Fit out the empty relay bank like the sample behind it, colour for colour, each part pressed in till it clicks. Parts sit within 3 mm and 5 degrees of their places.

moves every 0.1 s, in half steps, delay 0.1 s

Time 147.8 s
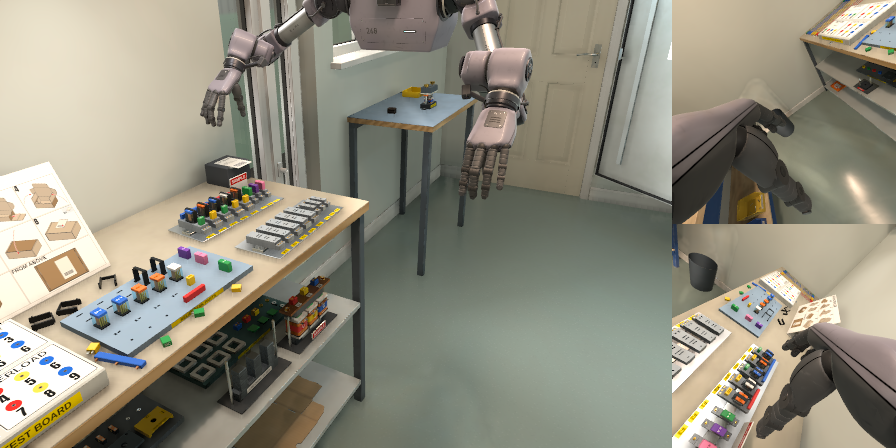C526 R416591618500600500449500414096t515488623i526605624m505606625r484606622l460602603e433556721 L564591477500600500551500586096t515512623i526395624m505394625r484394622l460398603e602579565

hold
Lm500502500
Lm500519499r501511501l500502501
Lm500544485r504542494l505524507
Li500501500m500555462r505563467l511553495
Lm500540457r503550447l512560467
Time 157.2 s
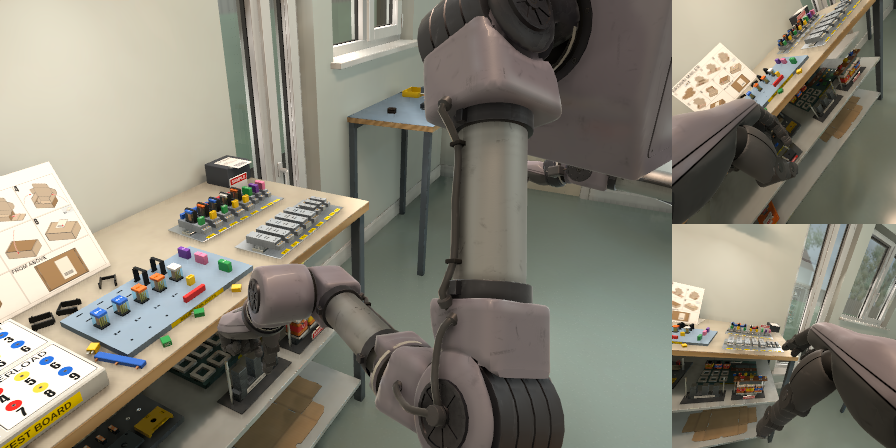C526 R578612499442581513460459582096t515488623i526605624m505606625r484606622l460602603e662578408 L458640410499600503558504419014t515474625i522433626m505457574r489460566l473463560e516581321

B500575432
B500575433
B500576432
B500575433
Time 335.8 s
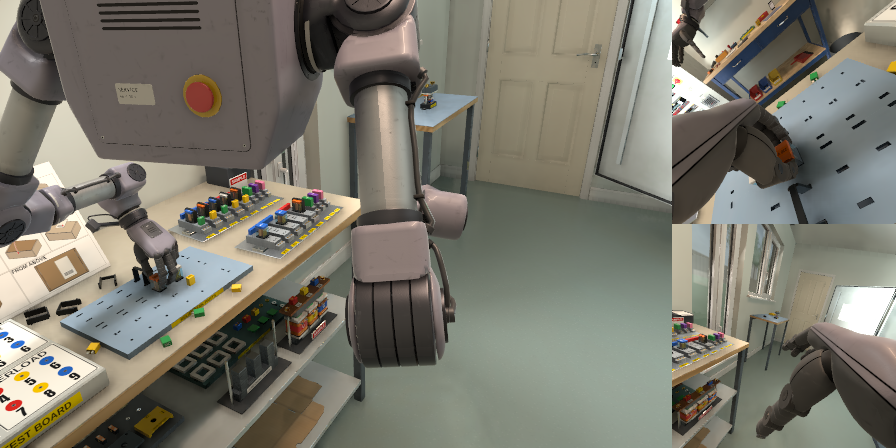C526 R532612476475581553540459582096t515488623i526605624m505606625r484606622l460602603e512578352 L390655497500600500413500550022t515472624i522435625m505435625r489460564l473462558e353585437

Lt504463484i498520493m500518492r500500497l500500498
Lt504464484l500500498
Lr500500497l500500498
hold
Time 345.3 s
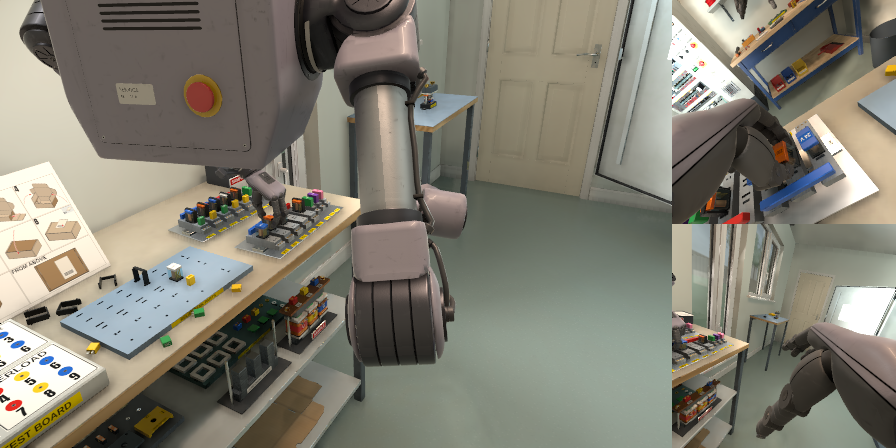C526 R532612476475581553540458582096t515488623i526605624m505606625r484606622l460602603e512578352 L448649557500600495412503547021t509473623i522438625m505435624r488457556l472459551e419574500

L499514483
hold
Lt510462484i499517493
hold
hold
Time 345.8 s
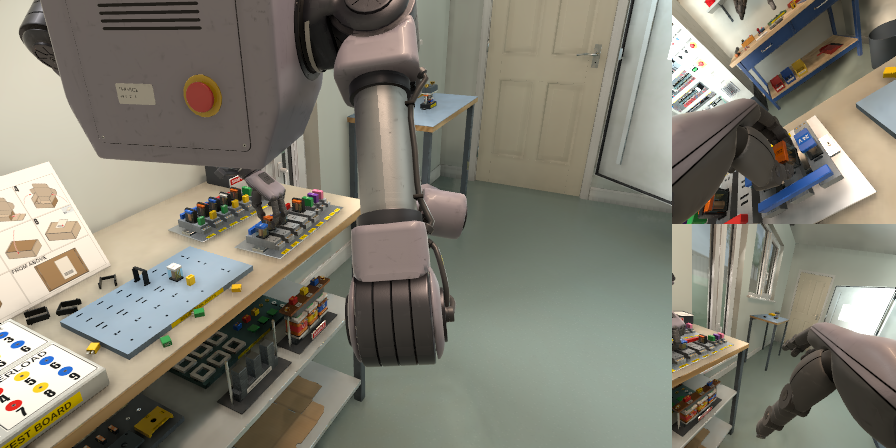C526 R532612476475581553540458582096t515488623i526605624m505606625r484606622l460602603e512578352 L448649557500600495412502547021t509473623i522438625m505435624r488457556l472459551e419574500

L501512486500494500500
L500512487504488499500
L501512489507486496500
L501510492506488498500
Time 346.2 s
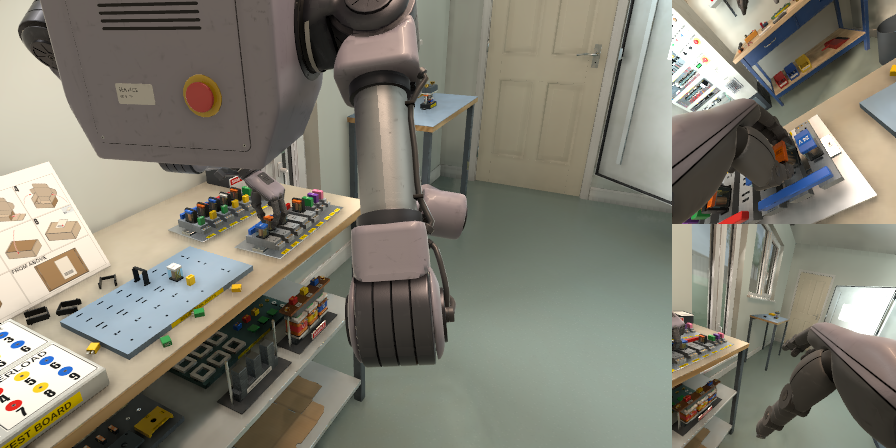C526 R532612476475581553540458582096t515488623i526605624m505606625r484606622l460602603e512578352 L448649557501600499409501541021t509473623i522438625m505435624r488457556l472459551e417579495

L502508493505490496500
L502508493503490497500
L502508496503492497500
L502508496503494497500
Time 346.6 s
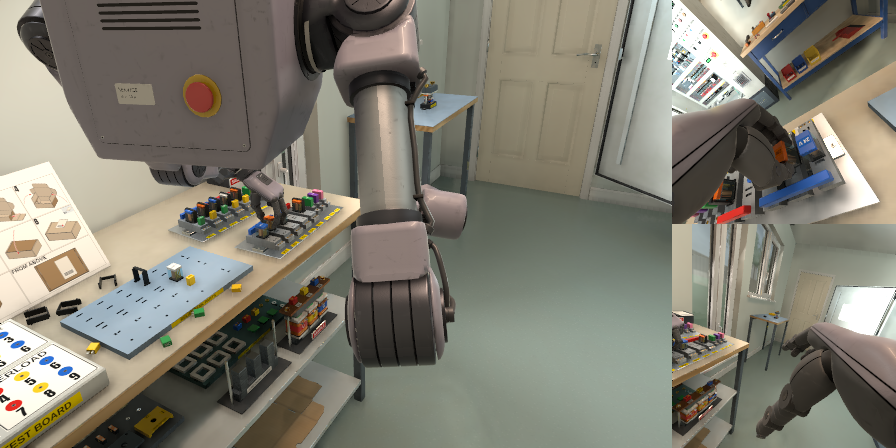C526 R532612476475581553540458582096t515488623i526605624m505606625r484606622l460602603e512578352 L448649557502600503407501536021t510473623i522437625m505435625r488457556l472459551e416582491

L502508496502496499500
hold
hold
L500512494
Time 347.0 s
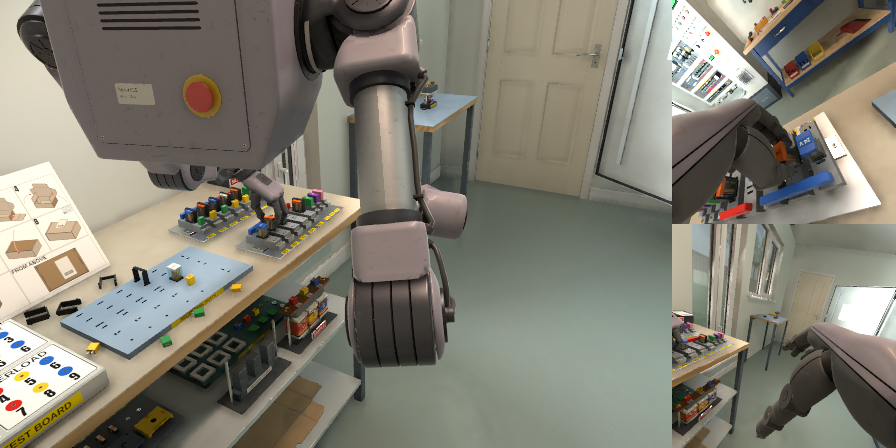C526 R532612476475581553540458582096t515488623i526605624m505606625r484606622l460602603e512578352 L448649557503600505406501533022t510473623i522437625m505435625r488457556l472459551e415584489

L500516494
L501522492
L499528490
L498532486
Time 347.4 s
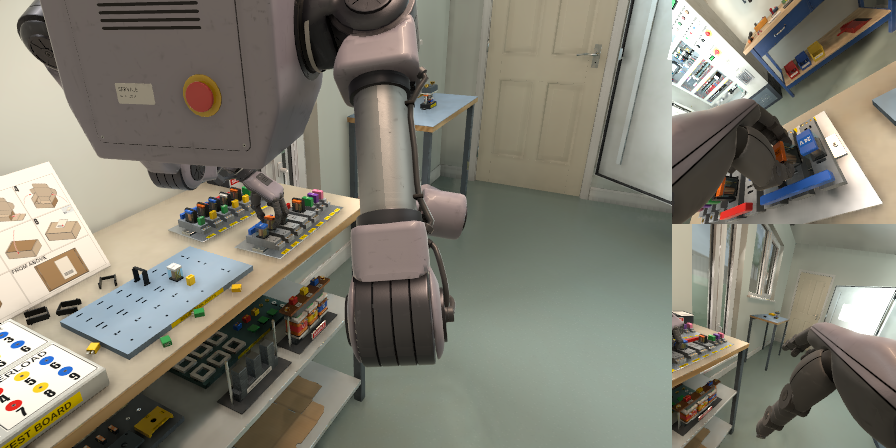C526 R532612476475581553540458582096t515488623i526605624m505606625r484606622l460602603e512578352 L449649558503600505406501534021t510473623i522437624m505435625r488457556l472459551e416584489

L497538484
L496542483
hold
L496540480
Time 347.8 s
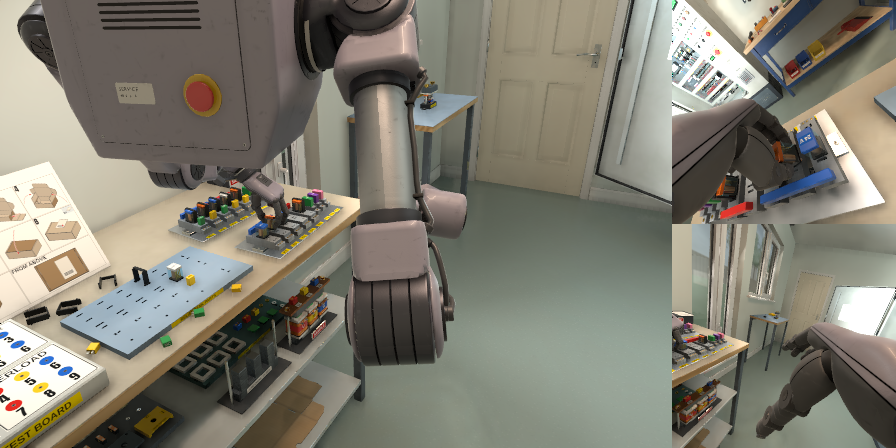C526 R532612476475581554540458582096t515488623i526605624m505606625r484606622l460602603e512578352 L449650558504600506406501533021t509473623i522438624m505435624r488457556l472459551e415584490

hold
hold
L495542478t511458481i498519493m500520491
L495544478t511455478i498521492m500521490
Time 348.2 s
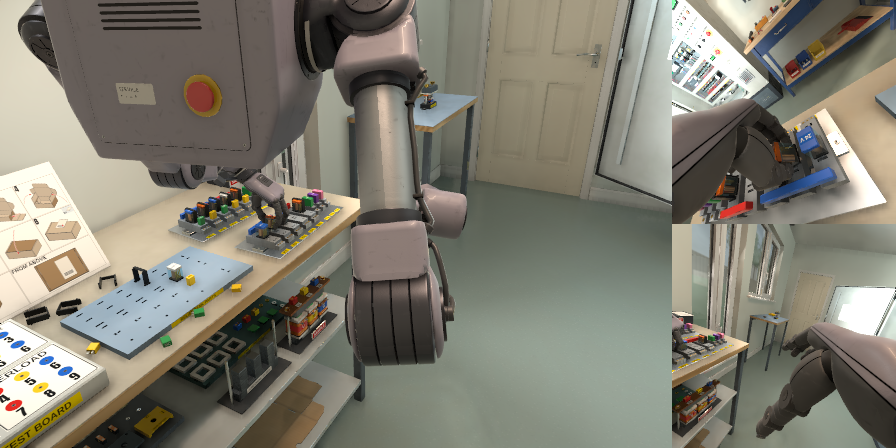C526 R532612476475581554540458582096t515488623i526605624m505606625r484606622l460602603e512578352 L449650559504600506406502533021t509473623i522438624m505435624r488457556l472459551e416583490

L494544477t512454477m500522490
hold
hold
hold
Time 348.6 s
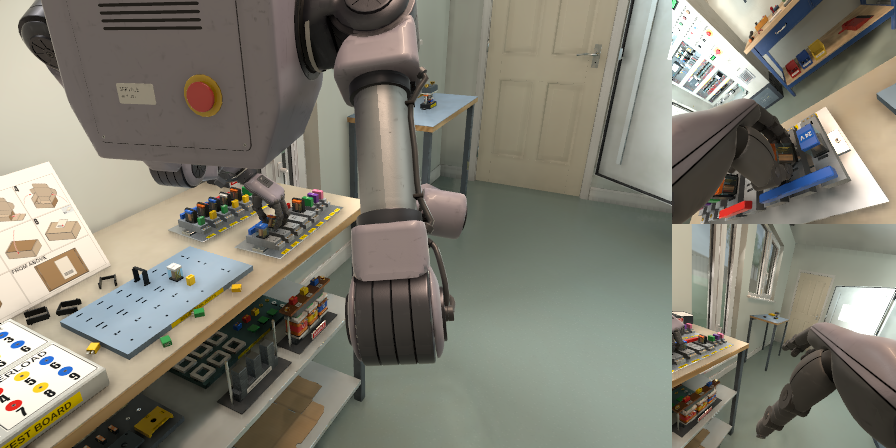C526 R532612477475581554540458582096t515488623i526605624m505606625r484606622l460602603e512578352 L449651559504600506406502533021t507472623i522438624m505435624r488457556l472459551e416583490

L495528475t512456479i498520493m500521491
L495518478t512458480i498519493m500520491
L496514480t512459481i499518493m500519491
L497512484t512460482m500519492
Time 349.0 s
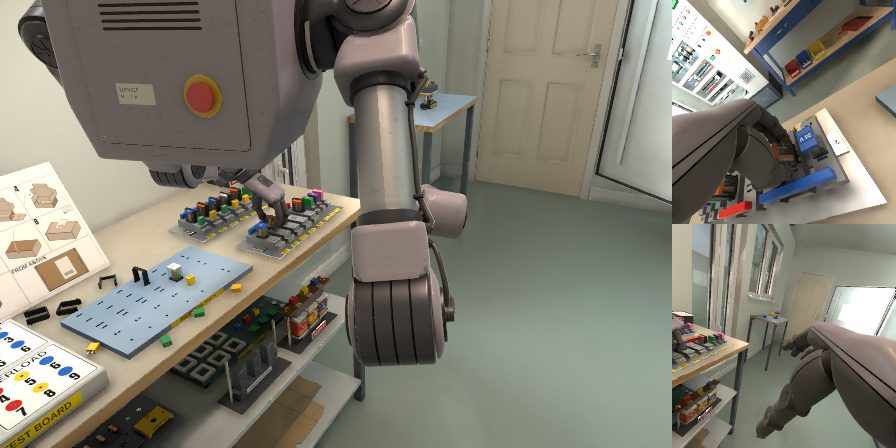C526 R532612476475581553540458582096t515488623i526605624m505606625r484606622l460602603e512578352 L449650558504600505406502533021t507473623i522438624m505435624r488457556l472459551e416583490

L498508486t512461483i499517493m500518492
L497504487t511461483
L498498488
L499494490
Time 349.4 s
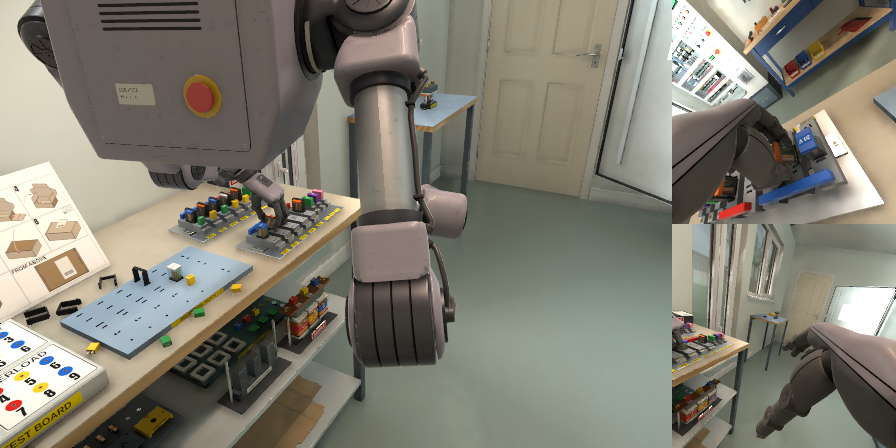C526 R532612476475581553540458582096t515488623i526605624m505606625r484606622l460602603e512578352 L449650557503600505406501534021t508473623i522438624m505435624r488457556l472459551e415584490

hold
Lt509462484i499517494
hold
L500500500
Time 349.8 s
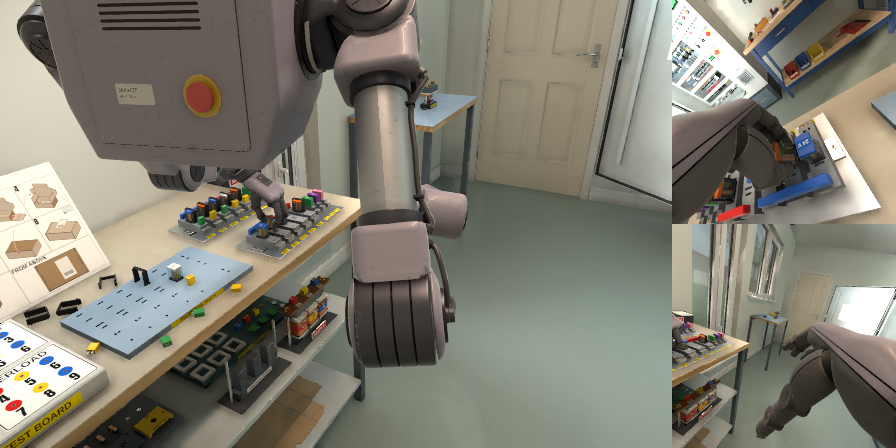C526 R532612476475581553540458582096t515488623i526605624m505606625r484606622l460602603e512578352 L449649557503600504406501533021t509473623i522437625m505435624r488457556l472459551e415584489

L500498503t507471490i499514495m500514495
L504488520503498497500t502490498i500505499m500505499
L508480535506498498500t500501500i500500499m500500499
L506482529504498499500i500499500m500500499
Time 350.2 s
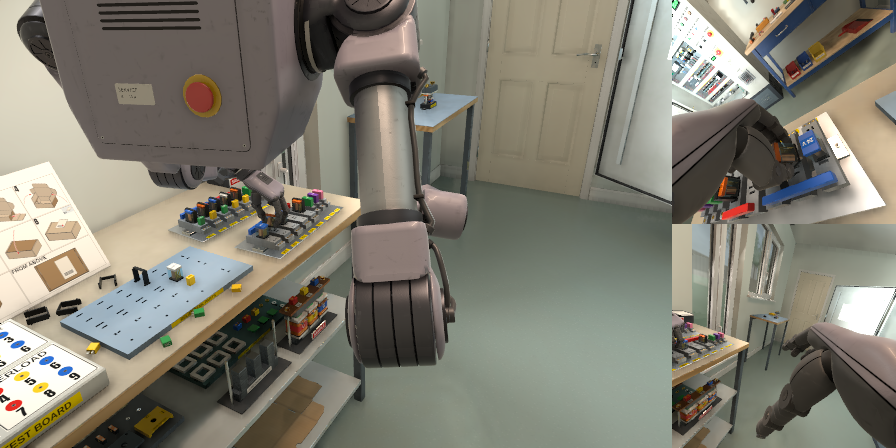C526 R532612475475581553540459582096t515488623i526605624m505606625r484606622l460602603e512578352 L449647560504600506406502533024t509474624i522436625m505434625r488457556l472459551e416582492

L503492513m500499500
Lt500500499i500499500m500499500
L500500500t500502500i500497500m500497500
L500498500t502506500i501493500m500493500r500501503l500501502
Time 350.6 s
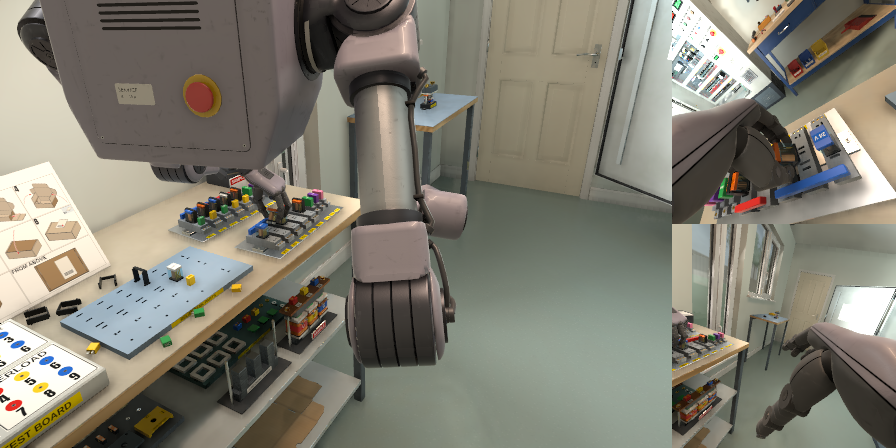C526 R532612476475581553540459582096t515488623i526605624m505606625r484606622l460602603e512578352 L450646562504600507405502532028t509476623i522434625m505432625r488457556l472459551e416581493

L499496498t504506500i501493500m500493500r500501505l500501504
L499486498t505503501r500501505l500501504
L496476495m500499500r500501505l500501505
L477468475500502500500t502499501r500501505l500501504
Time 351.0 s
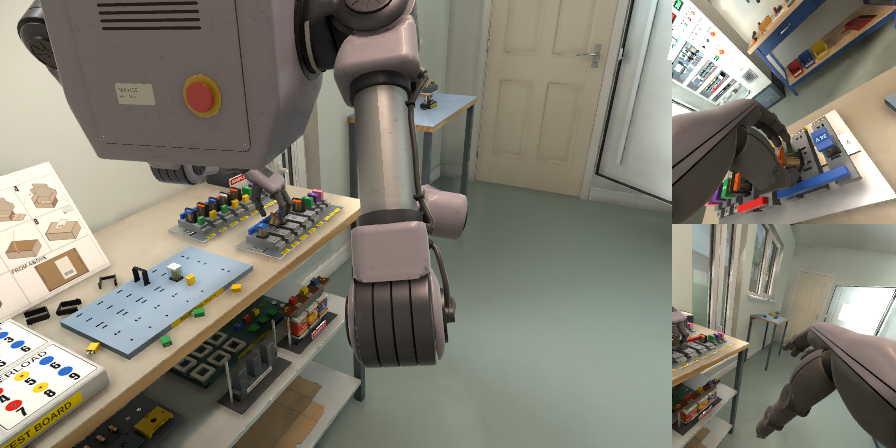C526 R532612476475581553540459582096t515488623i526605624m505606625r484606622l460602603e512578352 L450643562504600507405502532039t514481624i523427625m505426625r488459562l473461555e416582492

L453470450498506501500r500501504l500501503
L430478428497508503500t501499500l500501502
L418484418496508501500
L413492411496508501500
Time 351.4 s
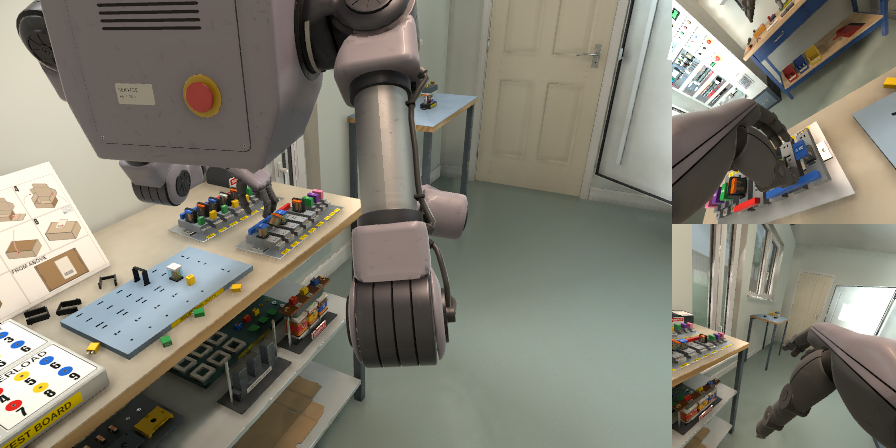C526 R532612476475581553540459582096t515488623i526605624m505606625r484606622l460602603e512578352 L437638549503600506407501536038t515480624i523427625m505426625r489460566l473462559e405591479

L410496408496510501500
L413502409494510502500
L411504410494510502500
L410510408497510503500
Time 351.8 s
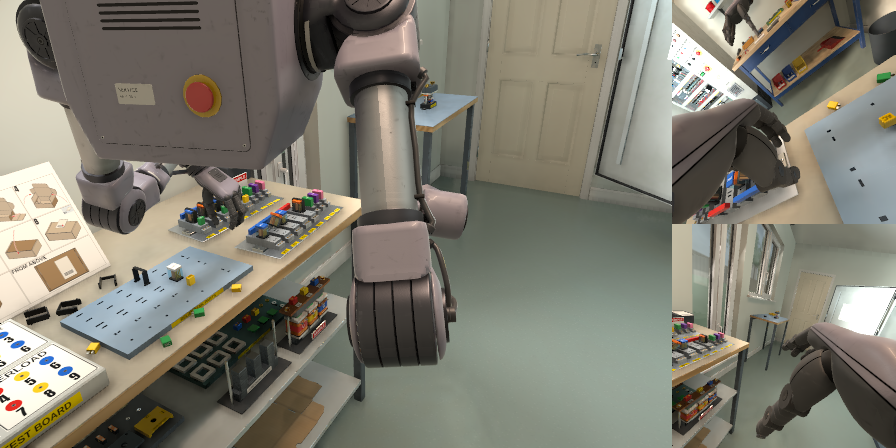C526 R532612476475581553540459582096t515488623i526605624m505606625r484606622l460602603e512578352 L419637530502600503410500543038t515480624i523427625m505426625r489460566l473462559e384595464

L411514410497510503500
L417520413496510501500
L422526419496508501500
L441530439496506501500
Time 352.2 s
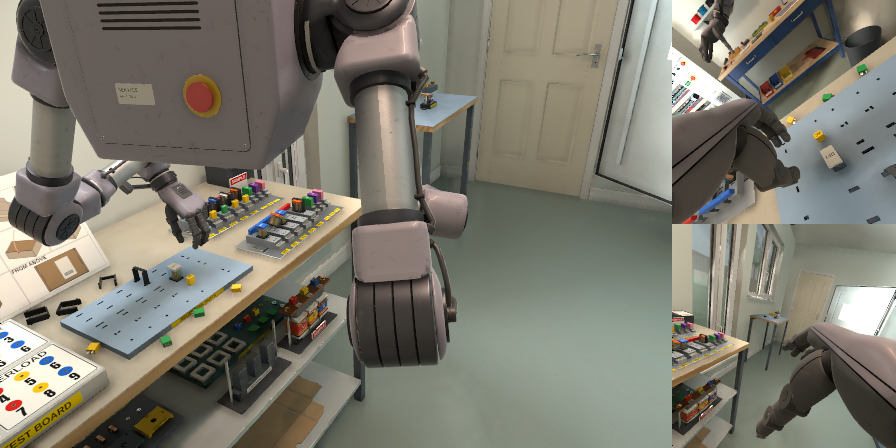C526 R532612476475581553540459582096t515488623i526605624m505606625r484606622l460602603e512578352 L401641512501600502413500549038t515480624i523427625m505426625r489460566l473462559e361589449

L465530464
L488520486
L496510495
hold
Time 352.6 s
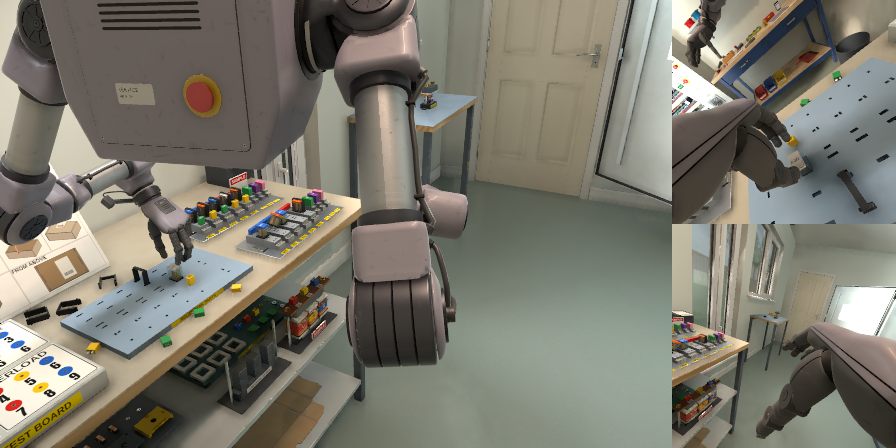C526 R532612476475581553540459582096t515488623i526605624m505606625r484606622l460602603e512578352 L397645507501600500413500550038t515480624i523427625m505426625r489460566l473462559e357587445

hold
hold
hold
L498514501500502500500
L498530504
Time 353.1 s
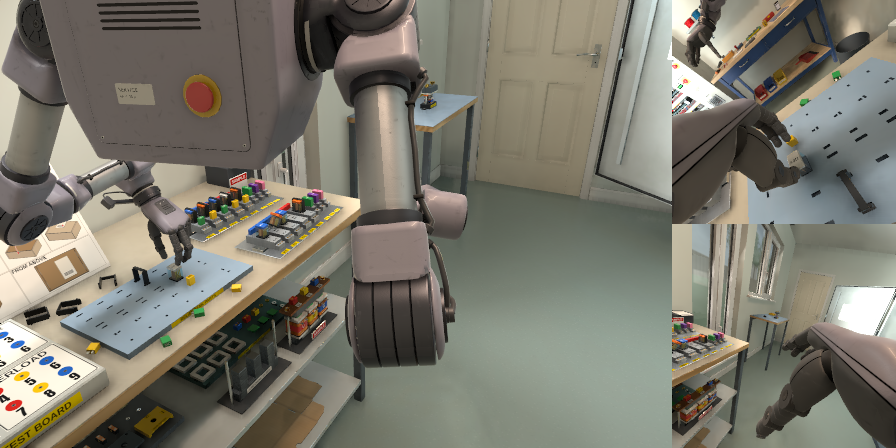C526 R532612476475581553540459582096t515488623i526605624m505606625r484606622l460602603e512578352 L397646507500600500413500550038t515480624i523427625m505426625r489460566l473462559e358588445

L498538504
L498536501
L499528498
L500520500
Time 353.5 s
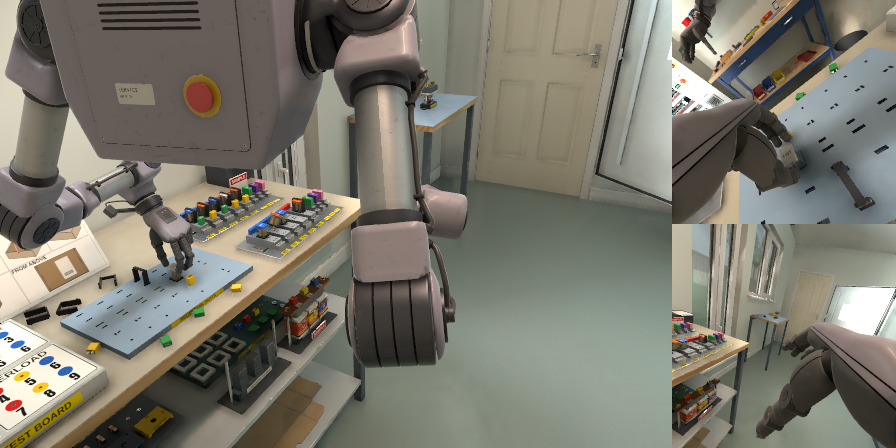C526 R532612476475581553540458582096t515488623i526605624m505606625r484606622l460602603e512578352 L396653507501600500414501550038t515480624i523427625m505426625r489460566l473462559e362590446

L500510500
L500504500
L500502500
hold
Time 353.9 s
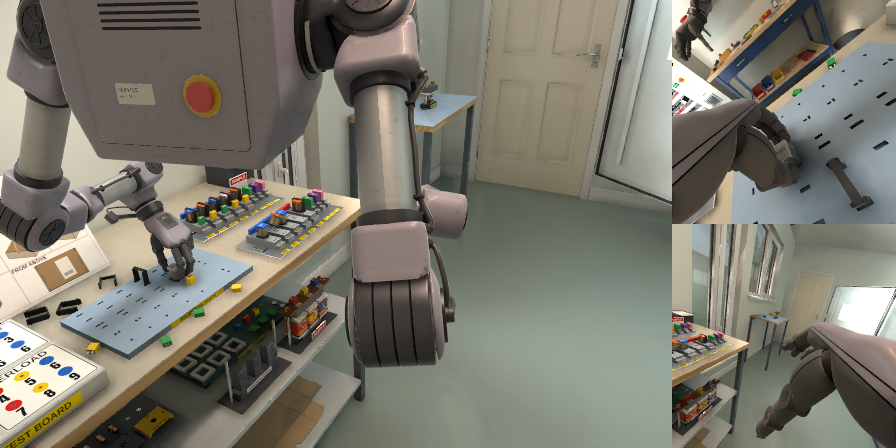C526 R532612476475581553540459582096t515488623i526605624m505606625r484606622l460602603e512578352 L396655507501600500414500551038t515480624i523427625m505426625r489460566l473462559e363591446

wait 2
Lt500498500m500501500
Lt500495500i500503500m500504500
hold
Lt500496500i500503500m500504500
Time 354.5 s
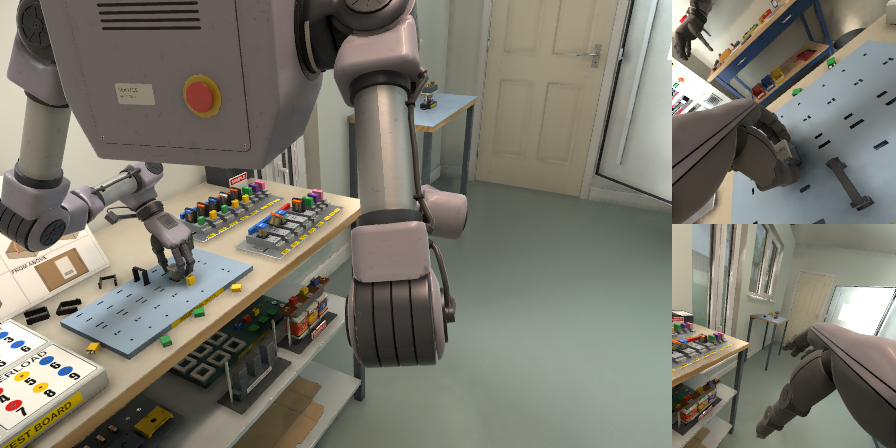C526 R532612476475581553540459582096t515488623i526605624m505606625r484606622l460602603e512578352 L396655507501600500414500550033t515477624i523429625m505429625r489460566l473462559e363591446

Lt500496500i500503500m500504500
Lt500496500i500503500m500504500
Lt500496500i500503500m500504500
Lt500501500i500503500m500499500
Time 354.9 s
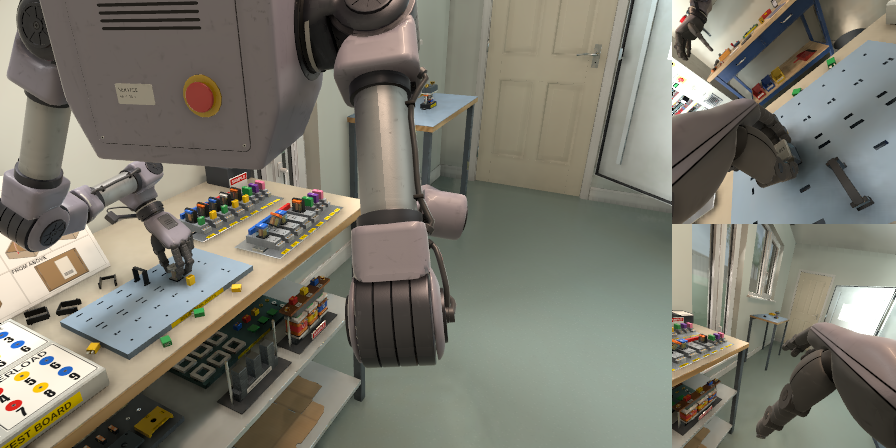C526 R532612476475581553540459582096t515488623i526605624m505606625r484606622l460602603e512578352 L396655507501600500414500550026t515473625i522432625m505433625r489460566l473462559e363591446

Lt500492498m500503499
Lt502477492i499509497m500510496r500500498l500500498
Lt504464485i499515495m500516493r500500497
Lt505463483i499518494m500518492l500500497
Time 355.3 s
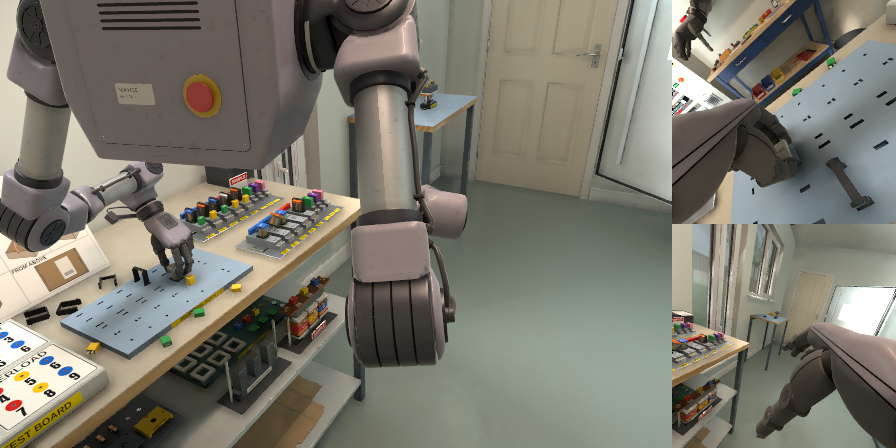C526 R532612476475581553540459582096t515488623i526605624m505606625r484606622l460602603e512578352 L396655507500600500414500550023t515471624i522433625m505433625r489460565l473462558e363591446

Lm500519492r500500497
Lt505465484r500500497l500500498
Li498519494l500500498
Lr500499497l500500498
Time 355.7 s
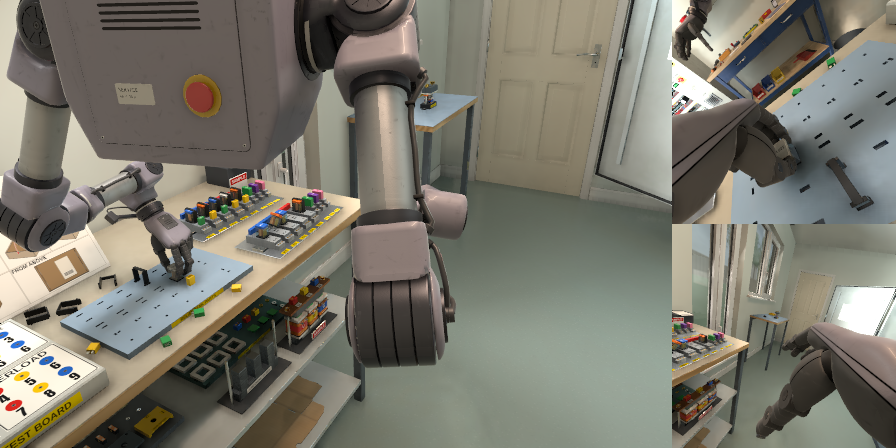C526 R532612476475581553540459582096t515488623i526605624m505606625r484606622l460602603e512578352 L396655507500600500414500550022t515470624i522433625m505433625r489460561l473462555e363591446

hold
Lr500499497l500499498
L500496500
L500486500
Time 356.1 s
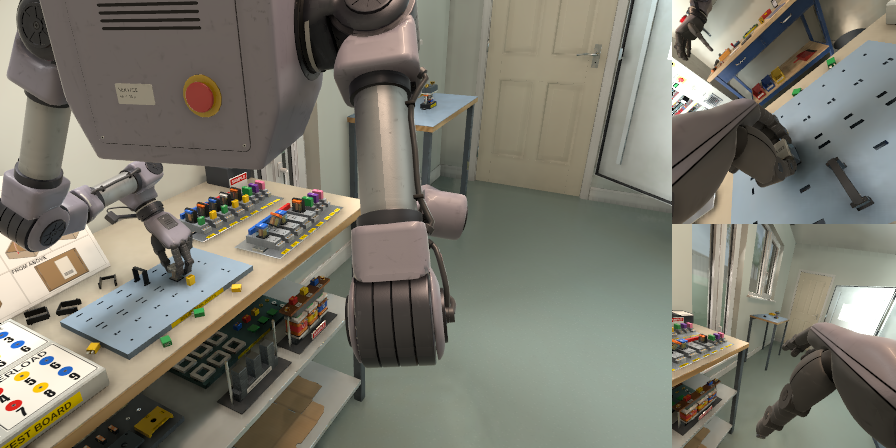C526 R532612476475581553540459582096t515488623i526605624m505606625r484606622l460602603e512578352 L396655507501600500414500550022t515470624i522433625m505433625r488458557l473462553e363591446

L500470503r500499499l500499499
L500448513
L501430526
L503424557498498501500
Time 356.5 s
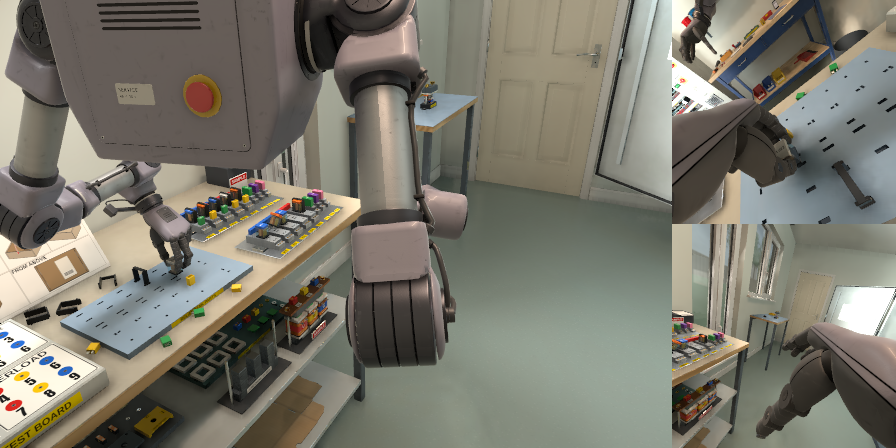C526 R532612475475581553540459582096t515488623i526605624m505606625r484606622l460602603e512578352 L396647509500600500414500550022t515470624i522433625m505433625r488457556l472460552e358588448

L505428587498496501500
L506446607500496500500
L505464615
L506482620500496500500
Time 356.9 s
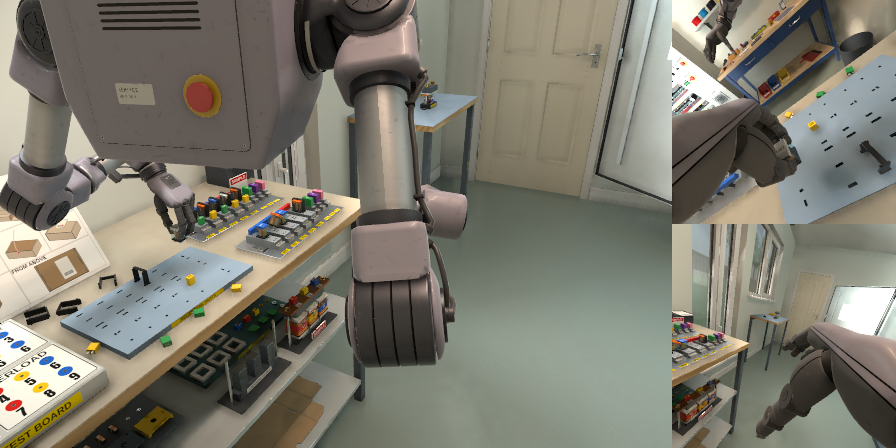C526 R532612476475581553540458582096t515488623i526605624m505606625r484606622l460602603e512578352 L397635524500600500413500549022t515470624i522433625m505433625r488457556l472460552e361587461

L508496619
L505510590501498502500
L503518557501498502500
L501516526
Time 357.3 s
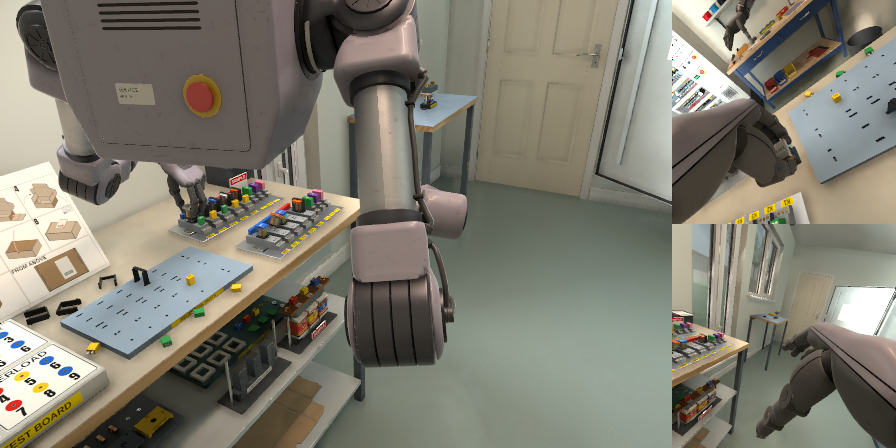C526 R532612476475581553540458582096t515488623i526605624m505606625r484606622l460602603e511578352 L398633549500600499412501547022t515470624i522433625m505433625r488457556l472460552e378584485

hold
hold
hold
hold
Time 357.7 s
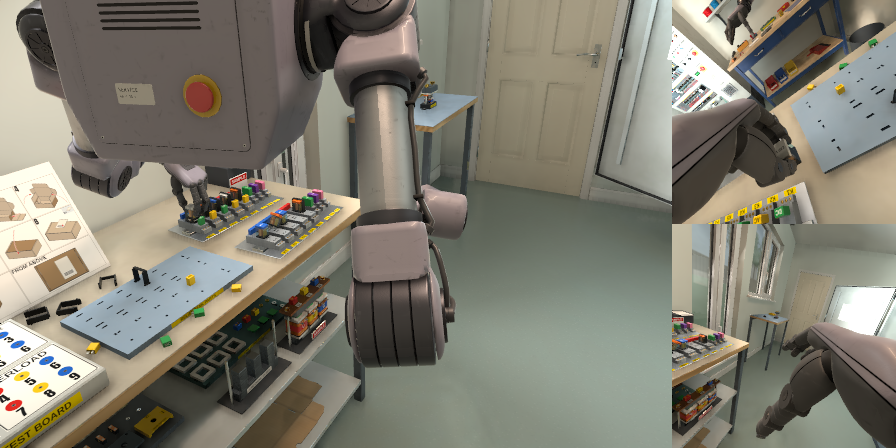C526 R532612475475581553540459582096t515488623i526605624m505606625r484606622l460602603e512578352 L398635551500600500411500546022t515470624i522433625m505433625r488457556l472460552e379583486

B501499500
B504495500
B511487500
B520477500
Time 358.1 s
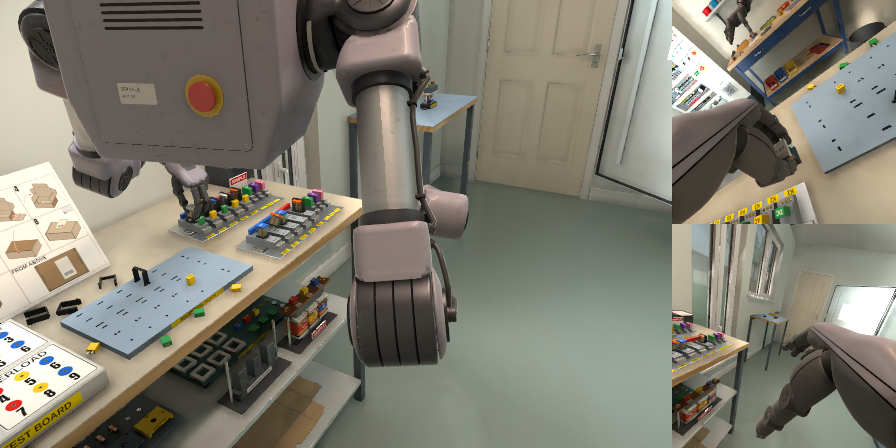C526 R534612476475581553540459582096t515488623i526605624m505606625r484606622l460602603e514578354 L400635551500600500411500546022t515470624i522433625m505433625r488457556l472460552e381583487

L505500503 B529467499
B535460499
B540454499
B542451500
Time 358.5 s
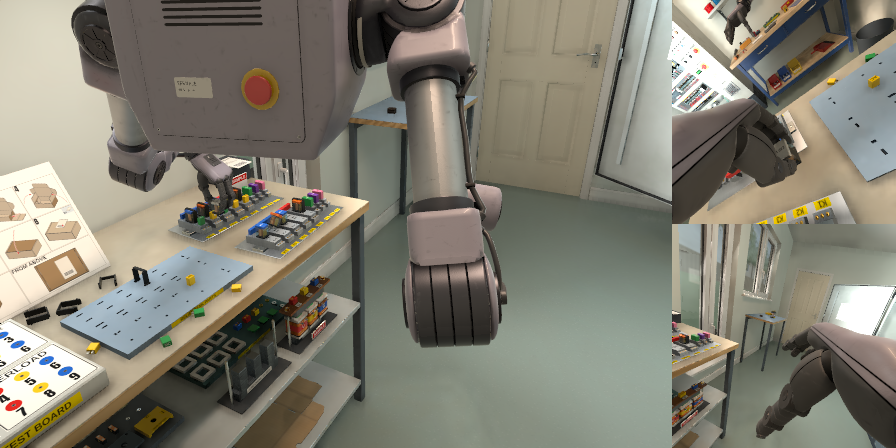C526 R554612486475581553540458582096t515488623i526605624m505606625r484606622l460602603e533578363 L420635561500600500411500546022t515470624i522433625m505433625r488457556l472460552e400583496

B543450500
B542451499
B540453499
B536457499
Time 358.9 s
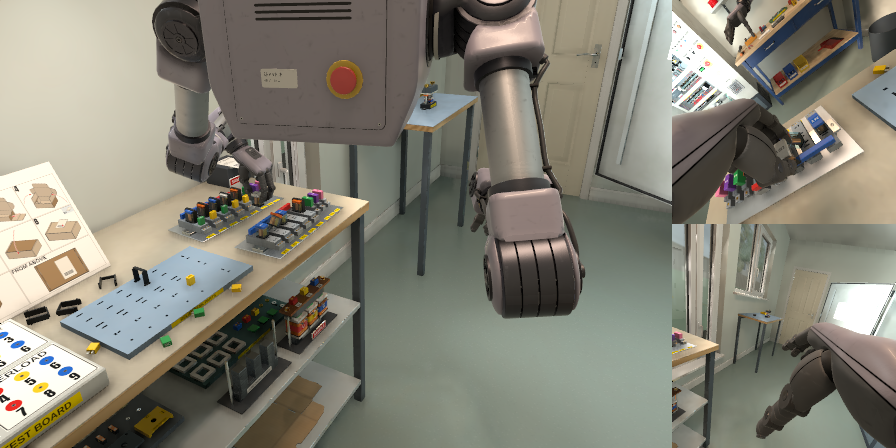C526 R579612497475581553540458582096t515488623i526605624m505606625r484606622l460602603e558578374 L445635573500600500412500547022t515470624i522433625m505433625r488457556l472460552e426583508

B530465500
Lt506465484i498519493l500499499 B523473500
B516482500
B507491500
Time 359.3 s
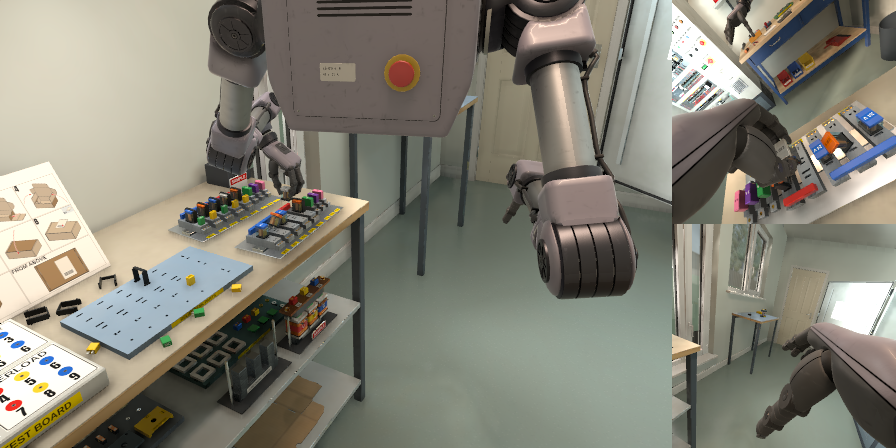C526 R594612504475581553540458582096t515488623i526605624m505606625r484606622l460602603e572578381 L460635580500600500412500547022t515470624i522433625m505434625r488457556l472460551e440583515

hold
hold
hold
hold
